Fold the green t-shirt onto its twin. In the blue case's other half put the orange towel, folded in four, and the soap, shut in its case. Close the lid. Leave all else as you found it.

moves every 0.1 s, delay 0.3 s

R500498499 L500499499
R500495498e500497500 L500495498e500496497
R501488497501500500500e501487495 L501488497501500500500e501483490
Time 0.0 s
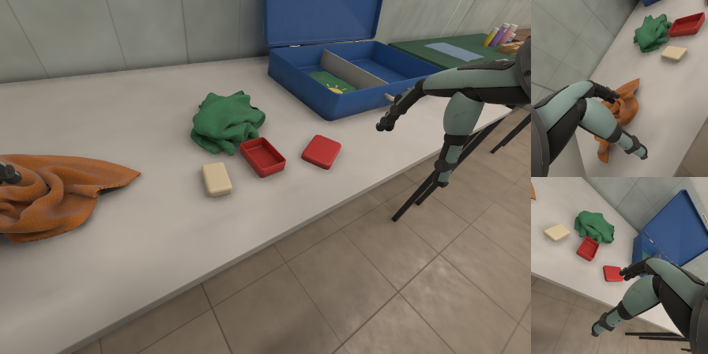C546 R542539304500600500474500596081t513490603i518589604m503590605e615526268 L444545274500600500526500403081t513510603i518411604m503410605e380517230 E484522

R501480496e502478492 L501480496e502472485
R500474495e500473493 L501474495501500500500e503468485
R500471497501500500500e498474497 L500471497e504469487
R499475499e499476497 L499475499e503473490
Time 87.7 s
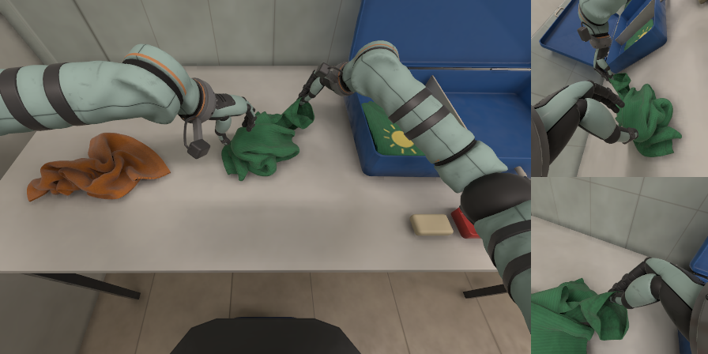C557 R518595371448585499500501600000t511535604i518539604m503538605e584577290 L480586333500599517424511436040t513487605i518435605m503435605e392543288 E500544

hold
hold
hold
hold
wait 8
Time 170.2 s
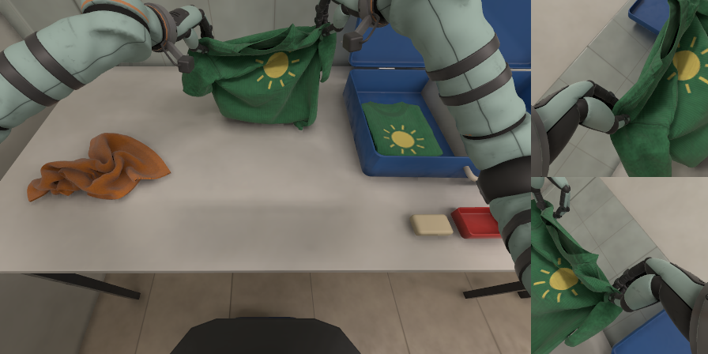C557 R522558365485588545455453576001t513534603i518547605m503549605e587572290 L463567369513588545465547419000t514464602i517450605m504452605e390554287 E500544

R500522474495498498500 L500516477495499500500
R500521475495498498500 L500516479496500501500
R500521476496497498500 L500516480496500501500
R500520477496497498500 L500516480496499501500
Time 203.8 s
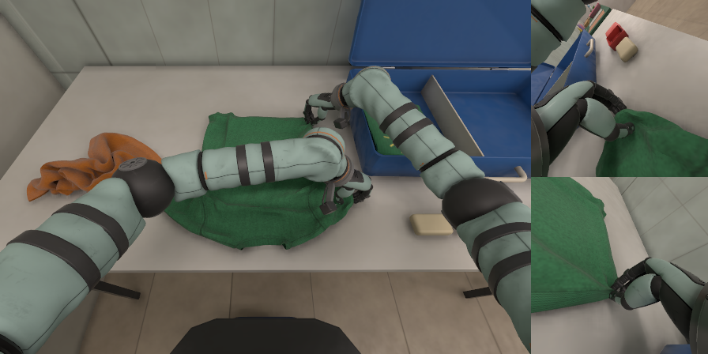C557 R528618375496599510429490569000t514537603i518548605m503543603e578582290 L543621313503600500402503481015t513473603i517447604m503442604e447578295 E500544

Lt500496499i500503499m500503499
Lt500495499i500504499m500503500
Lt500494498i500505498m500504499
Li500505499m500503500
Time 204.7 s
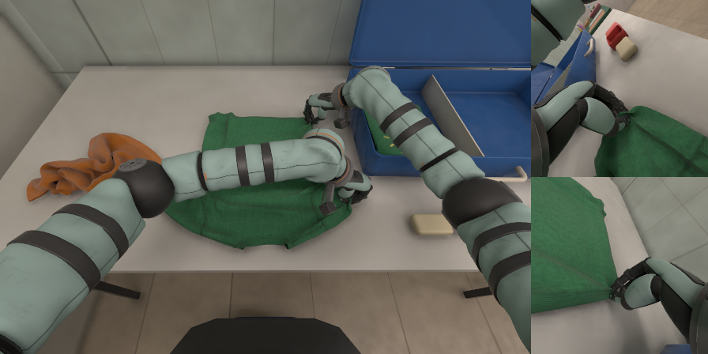C557 R528618375496599510429490569000t514537603i518548605m503543603e578582290 L543621313503600500402503481001t513466602i517453604m503451604e447578295 E500544

Lt501491497m500503499
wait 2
Li500509497
hold
Lt501490496
R499496499 L498494499
R498493499 L497488498m501503499
R497490499 L496483498
R496488499 L494480499
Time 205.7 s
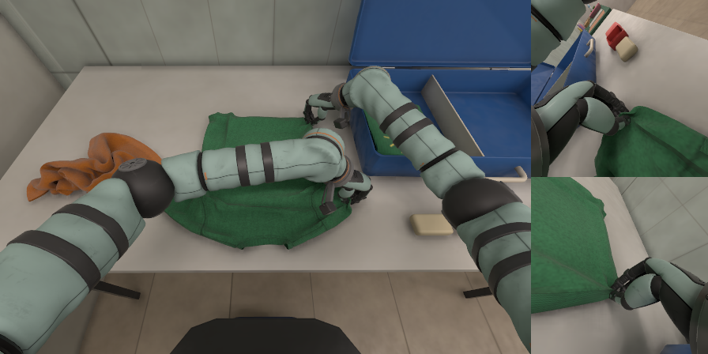C557 R528617375496599510429490569000t514537603i518548605m503543603e578582290 L543620313503600500402503481000t514465602i518453605m503453604e447578295 E500544

R495488499500499500500 L493480499
R495489498 L492480499i499509497
R493489498 L489481498
R491490499500499500500 L486482498
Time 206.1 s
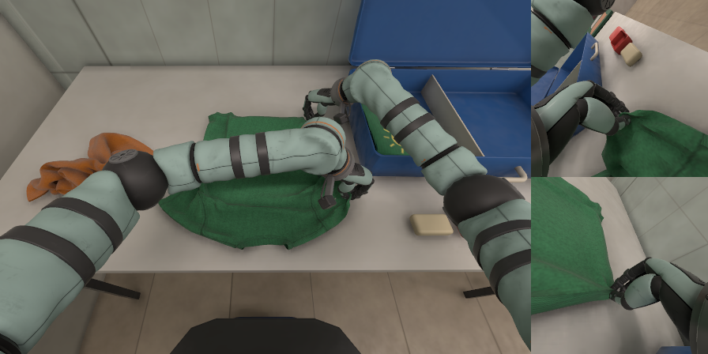C557 R526613375496599510428490569000t514537603i518548605m503543603e578580291 L540612313503600501402503481000t514466602i518453605m504453604e444574297 E500544

R490490499 L484482498
R489490499 L482483499i499509496
R490492499 L484487498t500489496
R492494499501499500500 L488490498
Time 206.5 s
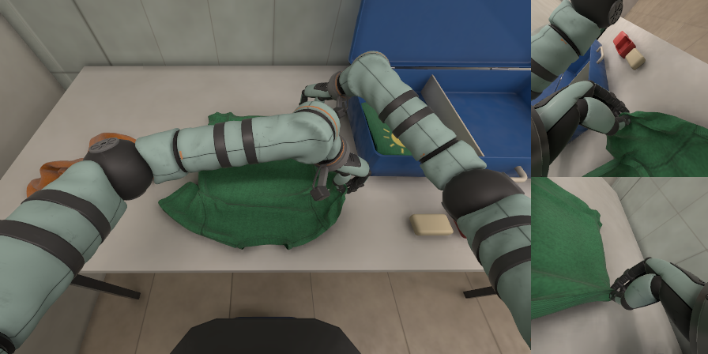C557 R523610375496599510427491568000t514537603i518548605m503543603e576579292 L535605313503600501402503481000t514466603i518454605m504453604e438570299 E500544

L493494499
hold
hold
hold
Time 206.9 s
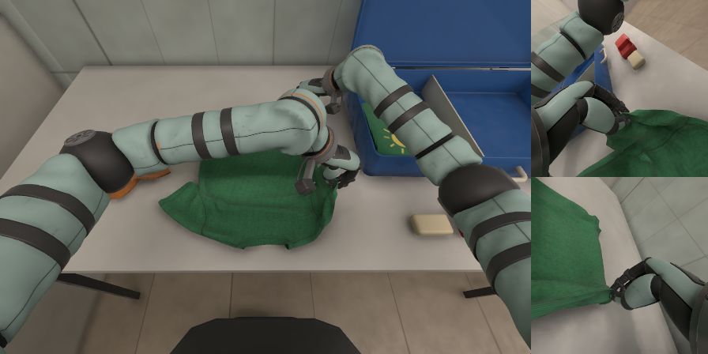C557 R520608375496599510427490567000t514537603i518548605m503543603e575578293 L530601313503600501402503481000t514466603i518453605m504453604e434567300 E500544

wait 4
R495496499 L493496498
R491495499 L486493498
R489495498 L481492499
R487495498500499499500 L479492498
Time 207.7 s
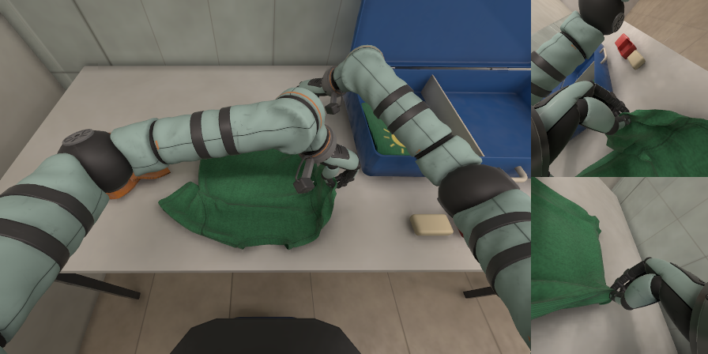C557 R519607375496599510427490567000t514537603i518548605m503543603e574578293 L529601313503600501402503481000t514465603i518453605m504453604e432567299 E500544

R486496499 L478493498
R486497499500499500500 L478495498500501500500
R487498499 L479497498
R488498499 L479499498
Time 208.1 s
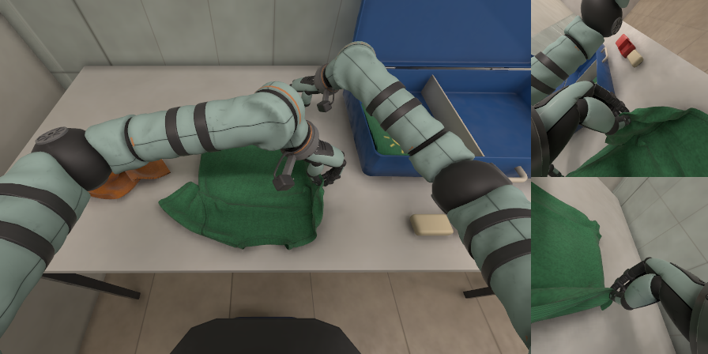C557 R514606375497599510426491567000t514537603i518548605m503543603e571577295 L520598312503600501402503481000t514465603i518453605m504453604e424566299 E500544

R488499499 L480501498
R488500499500499500500 L480502498
R488501499 L481502498
R489501498 L482503499
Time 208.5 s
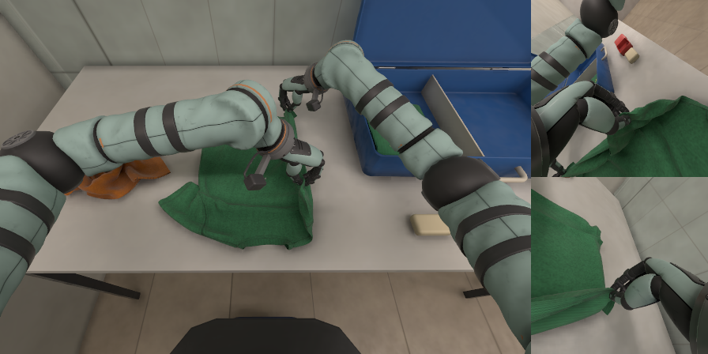C557 R509606375496599510426491566000t514537603i518548605m503543603e568576296 L511598312504600501402504482000t514465603i518453605m504453604e415566297 E500544

R490501498501499500500 L482505499
R490502499 L483506498
R491504499 L485507498
R492504499 L485509499
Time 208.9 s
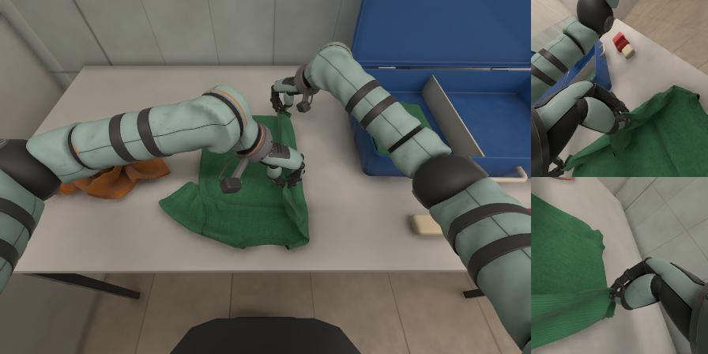C557 R504608375496599510425491565000t514537603i518548605m503543603e564576296 L502600312503600501402504482000t514465603i518453605m504453604e407567294 E500544

R492504499500499500500 L487511498
R493505499 L489511498
R495506498 L491513499e494512491
R496508498500499500500 L492515499
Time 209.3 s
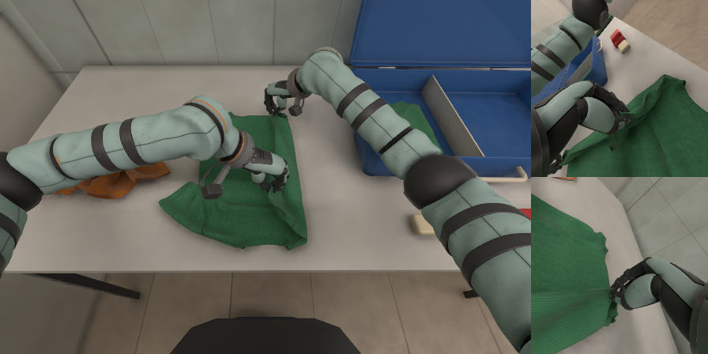C557 R500610375496599510424491564000t514537603i518548605m503543603e561577297 L496605311503600501402504482000t514465603i518453605m504453604e401570290 E500544

R496508499 L494516498
R497508499 L495516499
R498506498 L496512499
R499504498 L497508499
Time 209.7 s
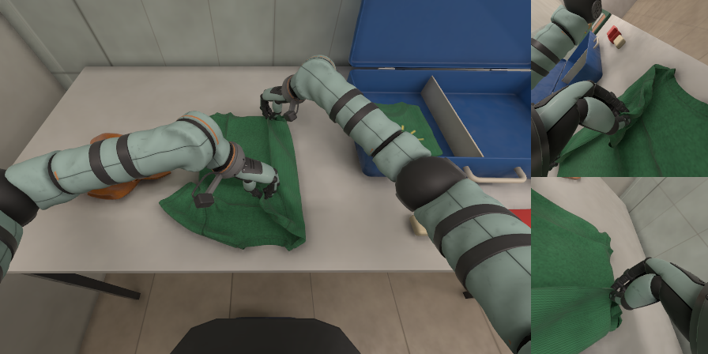C557 R498615376496599510423491563000t514537603i518548605m503543603e558578296 L492612311503600501402503482000t514465603i518453605m504453604e398575286 E500544

L499504499
hold
hold
hold
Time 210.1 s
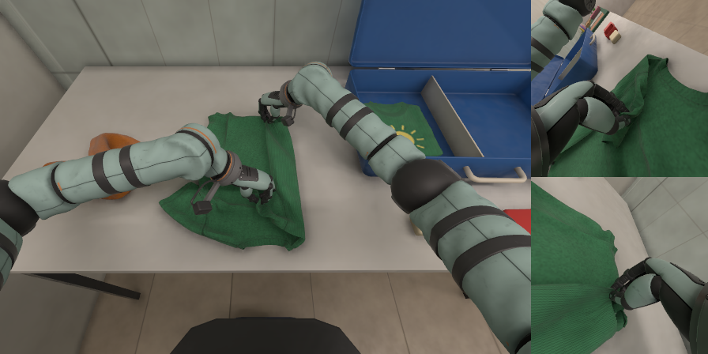C557 R497617375496599510423491563000t514537603i518548605m503543603e557578296 L491617311503600501402503482000t514465603i518453605m504453604e398577284 E500544

hold
hold
R500498499500499500500 L502498499
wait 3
R500499498 L496500498
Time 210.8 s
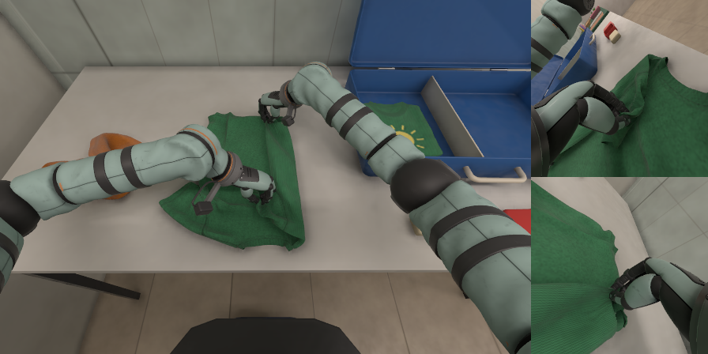C557 R497617375496599510423491563000t514537603i518548605m503543603e557578296 L491616311503600501402503482000t514465603i518453605m504453604e398577285 E500544

R500500498 L493501498
R499500498 L492501498
R499500499 L494501498
L497500498
hold
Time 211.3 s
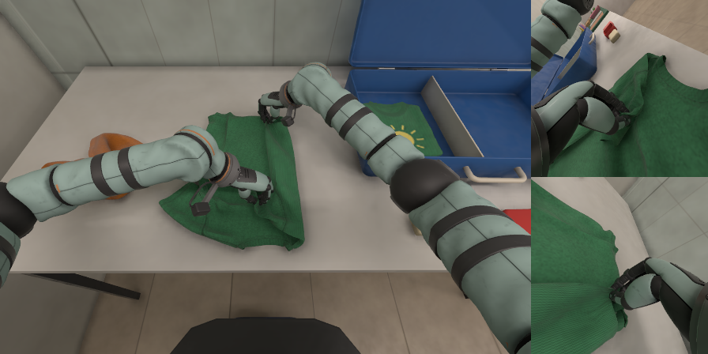C557 R497618375496599510423491563000t514537603i518548605m503543603e556578296 L489617311503600501402503482000t514465603i518453605m504453604e396577283 E500544

L500499499
R501499498
hold
Rt500506497i499493497m500502501 Lt500493497i499507497m500500499
Rt500495500i500501499m500509502 Lt499503500i499498500m499494501
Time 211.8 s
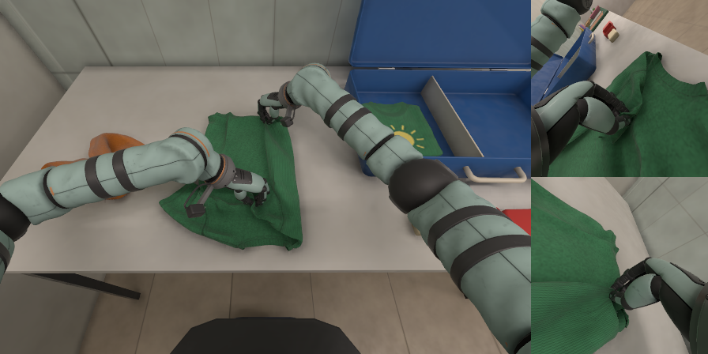C557 R496618376496599510423491563000t514537603i518548605m503543603e556579296 L488618311503600501402503482000t514465603i518453605m504453604e395577282 E500544

Rt499484502i500509500m500514502 Lt499513501i499489500m499489501
Rt499482502i500511500m500514501 Lt499515502i500487501m500488502
Rt500484502i500511501m500511501 Lt499514502m500492501
Rt500492501i500505501m500506501 Lt500507501
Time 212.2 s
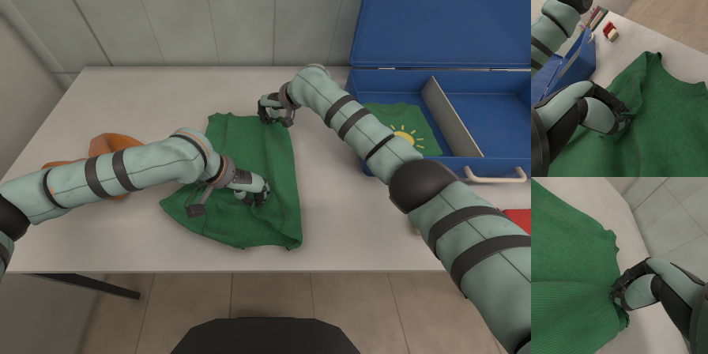C557 R496618375496599510423491563009t513530603i518552605m503552604e556579296 L488618311503600501402503482011t513471603i518448605m503446605e395577282 E500544

Rt500497500 Lt500503500
hold
hold
hold
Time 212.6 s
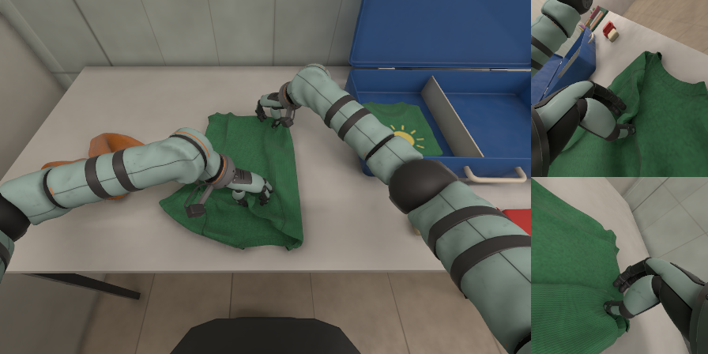C557 R496618375496599510423491563028t513519604i518560606m503560605e556579296 L488618311503600501402503482028t513481604i518440606m503441605e395577282 E500544

R500494498 L500495499
R500488498 L500489499
R500482499 L499483499
R500478499 L499479499
R500479498 L499480499
R499483498 L500483499
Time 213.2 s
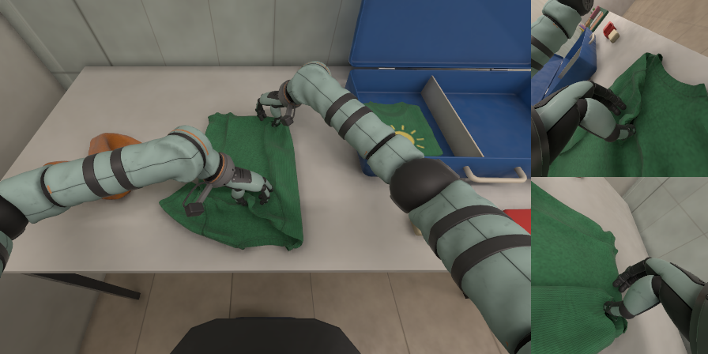C557 R496615375496599510423491563028t513519604i518559606m503560605e557577297 L488615311503600501402503482028t513481604i518440606m503441605e394575283 E500544

R500489498 L500490499
hold
hold
R500498499
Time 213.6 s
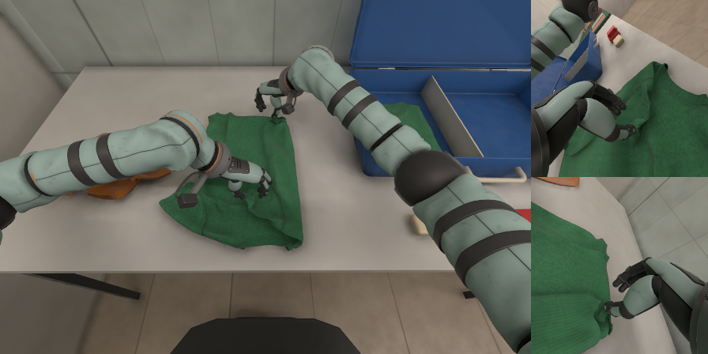C557 R496607375496599510423491563028t513519604i518559606m503560605e558575298 L487607311503600501402503482028t513481604i518440606m503441605e394571285 E500544

hold
R502497497t500497500i500503500m500503500 L498497500500499500500t500503500i500497500m500497500
R507495492499500499500 L490494503500497500500
R511493487 L481492507500494501500
R512491483498499499500 L475491511500492501500
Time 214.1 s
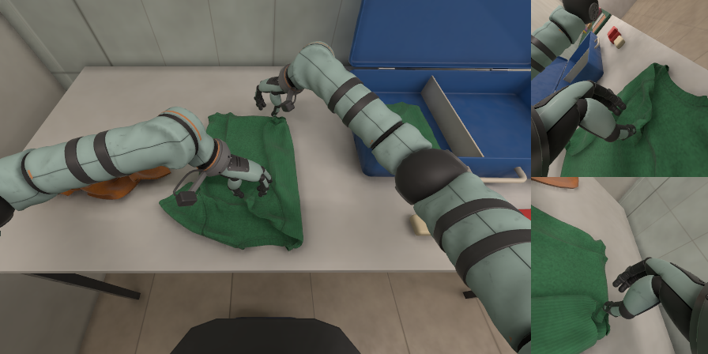C557 R496607375496599510423491563028t513519604i518559606m503560605e558575298 L487607311503600501402503482028t513481604i518440606m503440605e393570285 E500544

R514489481497499499500 L472490514500491501500
R514488478497498499500 L469489516500491501500
R514489476497498499500 L468488518500490501500
R513489475497498499500 L469489519499489501500
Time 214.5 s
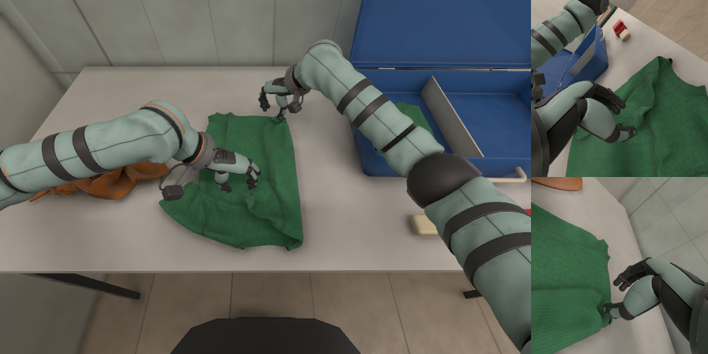C557 R501604370498600508422493562033t513517604i518562606m503563605e566576296 L478604315503600501404503472034t513484604i518437606m503438606e386566280 E500544

R512489474496498499500 L470490521499489501500
R511490473497497499500 L473491522500489501500
R509492473498497500500 L477492522500489501500
R507494474498497500500 L483494522500490501500
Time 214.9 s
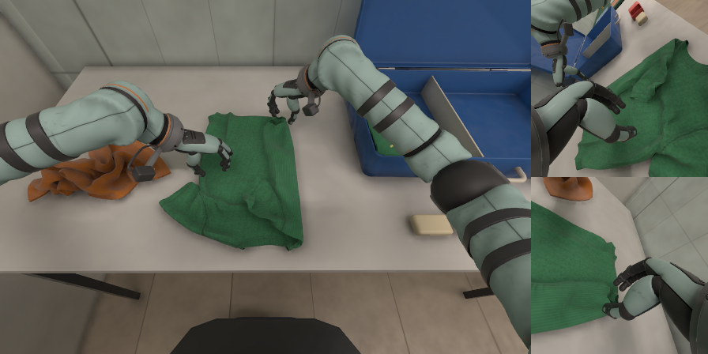C557 R506600359499600504420497561034t513517604i518562606m503563605e576577293 L463600324501600500410501457034t513484604i518437606m503438606e379560275 E500544

R503495474498497500500 L488496522501491501500
R498497473499496500500 L493498524501491501500
R492498471499495500500 L496499527500491501500
R487499469499494500500 L497500531500492500500
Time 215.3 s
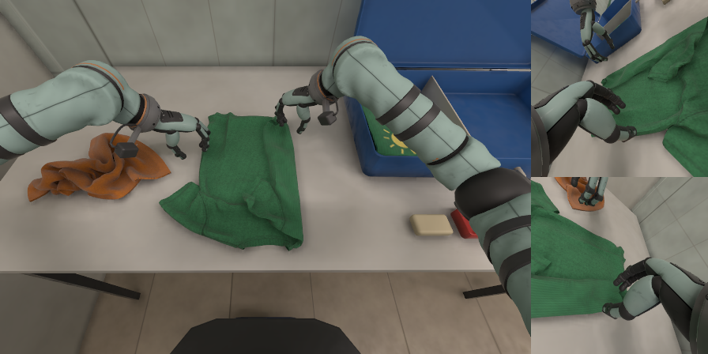C557 R510597346500600501418499557034t513517604i518562606m503563605e583577290 L453597335501600500418500442034t513484604i518437606m503438606e378557275 E500544

R482499467499492500500e495507499 L497501533501492500500
R479498468499492500500 L498502533501491501500
R478498469500492500500 L499502532501492501500
R479499472500493500500 L499501528501493500500
